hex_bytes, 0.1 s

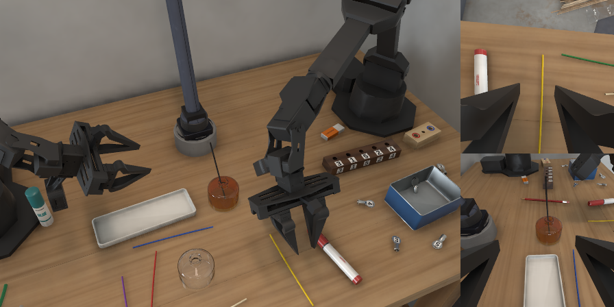R -166 540 529, 80 48 36, 42 -2 -91, 66. L 121 613 402, 18 87 -45, -92 -2 -40, 30. Camera 702, 0 70 71, 100 0 0

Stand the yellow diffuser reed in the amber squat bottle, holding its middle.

7EB7F57C27FE7FF7F40187E582984B81780B80C8BA
